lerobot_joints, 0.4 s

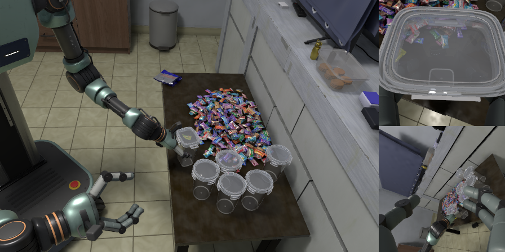R joints 33 -4 73 75 -77 79, 643 18 804, 26 96 -12, 45 -23 -86, 66, tips 0 -43 141, 12 41 143, -12 41 143. L joints -2 10 87 -33 -66 163, 477 446 484, 33 62 -71, 88 -47 0, 69, tips 0 45 145, 12 -41 146, -12 -40 147. Torso joints 476. Camera 935 -230 1383, -40 60 -69, 78 62 9
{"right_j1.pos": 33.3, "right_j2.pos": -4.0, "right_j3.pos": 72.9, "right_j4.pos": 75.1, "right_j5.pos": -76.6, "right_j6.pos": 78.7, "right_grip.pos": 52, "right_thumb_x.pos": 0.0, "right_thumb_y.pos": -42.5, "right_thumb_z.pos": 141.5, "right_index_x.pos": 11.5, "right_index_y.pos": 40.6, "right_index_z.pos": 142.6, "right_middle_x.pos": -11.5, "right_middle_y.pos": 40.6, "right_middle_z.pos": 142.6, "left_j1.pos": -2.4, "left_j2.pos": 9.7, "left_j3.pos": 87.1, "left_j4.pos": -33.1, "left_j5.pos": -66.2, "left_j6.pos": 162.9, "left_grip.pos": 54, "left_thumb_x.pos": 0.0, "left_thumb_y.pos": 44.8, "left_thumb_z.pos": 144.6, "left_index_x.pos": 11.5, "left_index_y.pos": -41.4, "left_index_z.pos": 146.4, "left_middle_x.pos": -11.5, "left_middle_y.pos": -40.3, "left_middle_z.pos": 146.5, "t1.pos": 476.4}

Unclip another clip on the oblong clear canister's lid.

{"right_j1.pos": 33.3, "right_j2.pos": -4.0, "right_j3.pos": 72.8, "right_j4.pos": 75.1, "right_j5.pos": -76.6, "right_j6.pos": 78.7, "right_grip.pos": 53, "right_thumb_x.pos": 0.0, "right_thumb_y.pos": -42.3, "right_thumb_z.pos": 141.5, "right_index_x.pos": 11.5, "right_index_y.pos": 40.6, "right_index_z.pos": 142.3, "right_middle_x.pos": -11.5, "right_middle_y.pos": 40.6, "right_middle_z.pos": 142.3, "left_j1.pos": -2.4, "left_j2.pos": 9.7, "left_j3.pos": 87.0, "left_j4.pos": -33.0, "left_j5.pos": -66.1, "left_j6.pos": 163.0, "left_grip.pos": 62, "left_thumb_x.pos": 0.0, "left_thumb_y.pos": 50.6, "left_thumb_z.pos": 144.7, "left_index_x.pos": 11.5, "left_index_y.pos": -46.7, "left_index_z.pos": 146.5, "left_middle_x.pos": -11.5, "left_middle_y.pos": -45.6, "left_middle_z.pos": 146.6, "t1.pos": 476.3}
